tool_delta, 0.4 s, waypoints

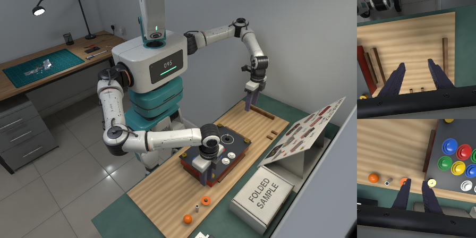R 82 772 489, 0 100 1, 68 -1 73, 29. L 368 761 937, 0 100 0, 70 0 71, 60. Base. Camera 1681, -3 67 74, 100 4 0

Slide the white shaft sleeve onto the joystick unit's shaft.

R472412515500500495500 L500500500500500500500 B500500500
